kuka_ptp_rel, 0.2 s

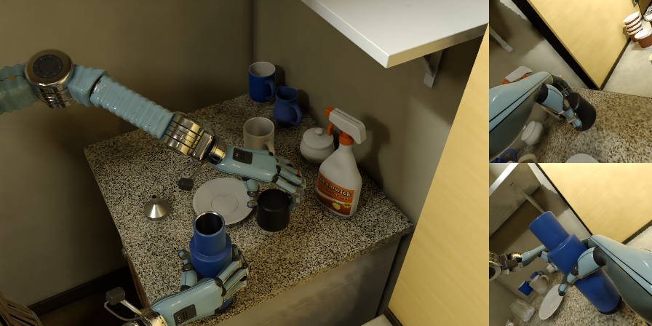R joints 1 22 23 120 69 -47 45, 522 -250 143, 34 93 -17, 94 -34 4, 67, tips 16 43 128, 24 125 127, 6 128 127, -11 133 122, -27 150 107. L joints 100 18 -93 56 68 -31 47, 702 -176 118, 9 -4 -100, -84 53 -9, 71, tips 16 -48 129, 25 -135 127, 6 -135 127, -11 -129 122, -28 -131 106. Torso joints 405. Camera 330 -799 956, 32 63 -70, 89 -46 -1

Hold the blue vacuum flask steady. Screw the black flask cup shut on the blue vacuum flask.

R: PTP_REL {A1 0.53, A2 0.43, A3 0.30, A4 0.56, A5 -0.65, A6 -0.66, A7 1.45}
R: GRIP(51.6)
L: PTP_REL {A1 4.81, A2 1.28, A3 -0.18, A4 4.13, A5 -4.92, A6 -6.58, A7 11.76}
L: GRIP(55.7)
SET_torso({t1 1.0})
